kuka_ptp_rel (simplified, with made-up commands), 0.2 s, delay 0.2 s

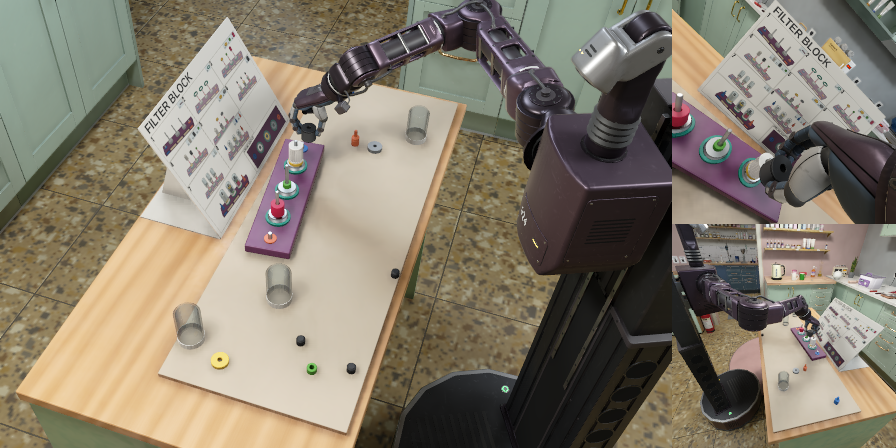R joints 78 89 -87 111 -125 59 -123, 430 -448 149, 0 0 -100, 91 -42 0, 26, tips 13 19 104, 21 58 105, 5 57 105, -8 35 48, -18 35 43. Torso joints 685. Base. Camera 562 749 1168, -11 -67 -74, -99 13 4

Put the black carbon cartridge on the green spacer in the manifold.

PTP_REL {A1 -0.39, A2 -3.82, A3 0.18, A4 -0.24, A5 -1.79, A6 1.74, A7 2.62}
GRIP(10.5)
